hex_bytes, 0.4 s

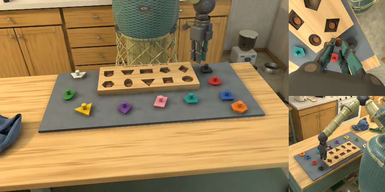R 224 533 994, 0 100 -1, 76 0 65, 19. Base. Camera 645, -1 60 80, 100 2 0

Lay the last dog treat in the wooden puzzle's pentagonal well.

AF444D8BB800800800D6D800800800
